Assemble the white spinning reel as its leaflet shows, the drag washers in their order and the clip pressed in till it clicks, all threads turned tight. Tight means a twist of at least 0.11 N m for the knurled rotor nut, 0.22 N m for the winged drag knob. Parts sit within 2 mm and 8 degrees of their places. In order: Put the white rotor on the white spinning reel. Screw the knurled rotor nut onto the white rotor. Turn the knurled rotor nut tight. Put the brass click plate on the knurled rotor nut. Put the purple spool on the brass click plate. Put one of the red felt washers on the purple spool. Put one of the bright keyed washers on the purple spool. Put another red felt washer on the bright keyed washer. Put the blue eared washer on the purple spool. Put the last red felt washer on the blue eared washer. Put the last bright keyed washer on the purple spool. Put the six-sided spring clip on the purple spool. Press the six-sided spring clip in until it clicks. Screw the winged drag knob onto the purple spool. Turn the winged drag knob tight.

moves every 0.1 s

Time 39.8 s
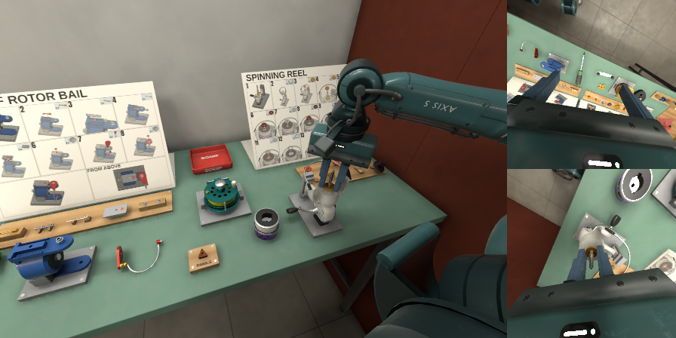C538 R541581336500600500418500557020e609536306 L376525260500600500412500452110e390489189 E471538

R500500500501556500500
R500500500500556500500
R500500500500556500500
R500500500500556500500
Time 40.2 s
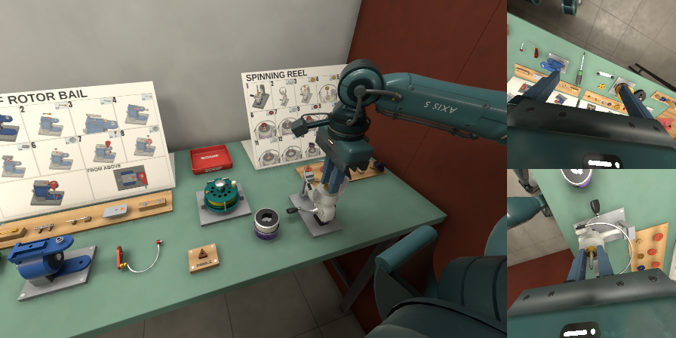C538 R541581336500600500490500599020e609537306 L376525260500600500412500452110e390489189 E471538

R500500500500557500500
R500500500500557499500e499497500
R500500500500557499500
R500500500501556500500
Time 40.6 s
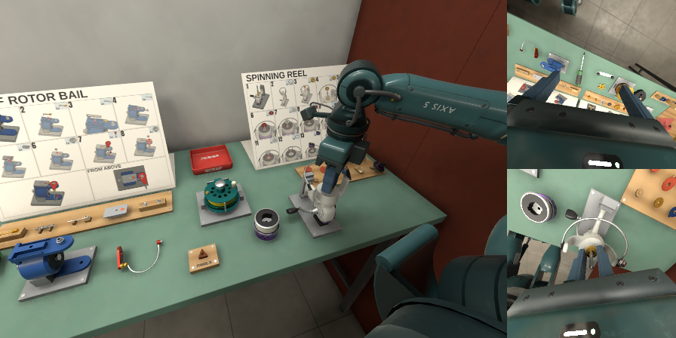C538 R541581336500600500570500572020e609536306 L376525260500600500412500452110e390489189 E471538

R500500500501556500500
R500500500500557500500
R500500500500557500500
R500500500500558499500
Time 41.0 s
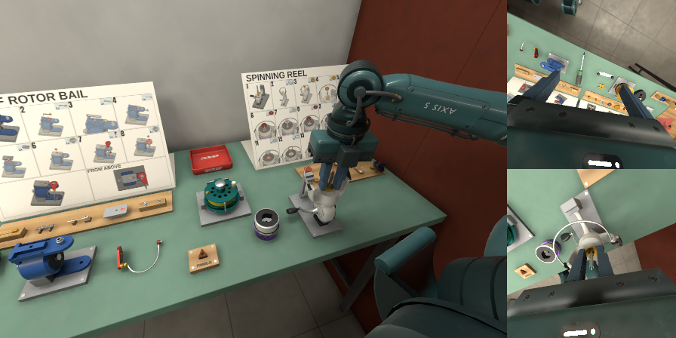C538 R541581336500600500600500494020e609537306 L376525260500600499412500452110e390489189 E471538

R500500500500557500500e499496500 Le501500500
R500500500500557500500
R500500500500556500500
R500500500500556500500
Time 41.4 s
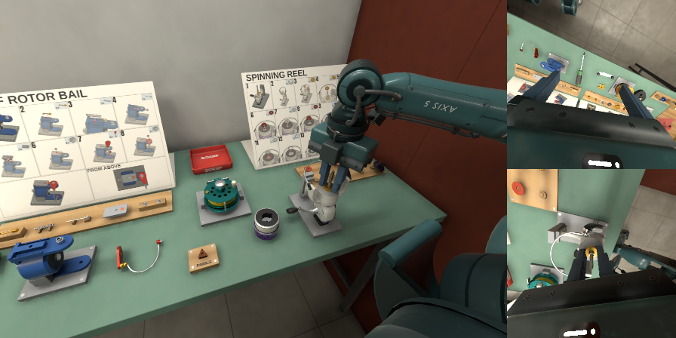C538 R541581336500600500560500420020e609536306 L376525260500600500412500452110e391489189 E471538

R500500500500557500500
R500500500500553500500
R500500500500532500500
R500500500500512500500
